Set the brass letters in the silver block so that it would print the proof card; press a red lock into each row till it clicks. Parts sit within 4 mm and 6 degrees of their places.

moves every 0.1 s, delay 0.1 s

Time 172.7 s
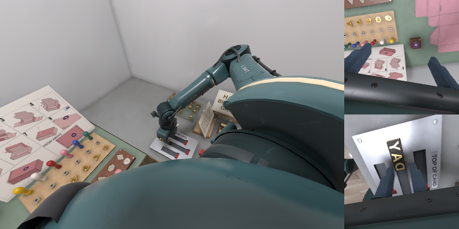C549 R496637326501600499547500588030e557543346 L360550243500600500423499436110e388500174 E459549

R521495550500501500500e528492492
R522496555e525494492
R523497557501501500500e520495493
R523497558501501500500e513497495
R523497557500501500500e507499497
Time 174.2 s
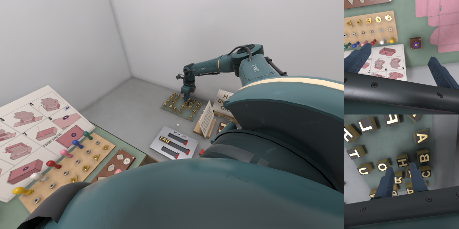C549 R527635398500600500551500586030e563543344 L360550243500600500423499436110e388499173 E459549

hold
hold
R501509499
R501517499
R500520499
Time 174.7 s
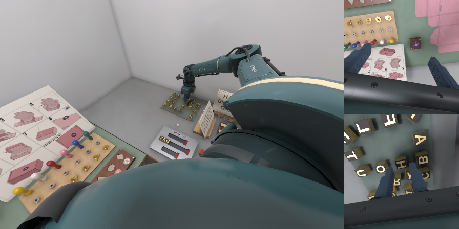C549 R527636399500600500551500586030e562544344 L360550243500600500423499436110e388500174 E459549

R499517500
R499510500
hold
hold
R500500500500499500470
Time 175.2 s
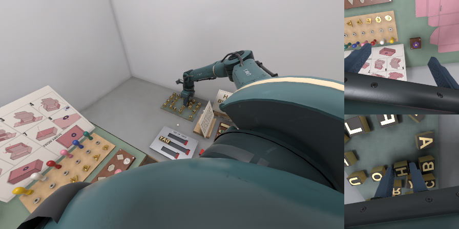C549 R527643399500600500551500586030e559547345 L360550243500600500423499436110e388500173 E459549

hold
hold
hold
hold
hold
R501483500
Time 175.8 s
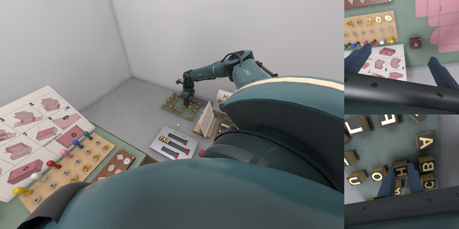C549 R527643399500600500550500586023e559547345 L360550243500600500423499436110e388500174 E459549

R500468498
R495469485
R490482468
R486493455
R484497447
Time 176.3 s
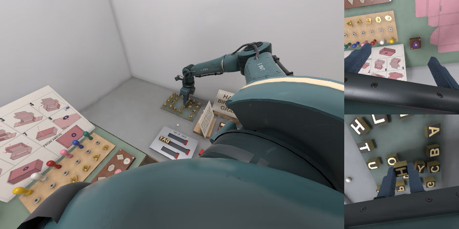C549 R524632390500600501550499586023e568541343 L360550243500600500423499436110e388500173 E459549

R482500443
R482500441499499500500
R481501440
R481500440
R481500441
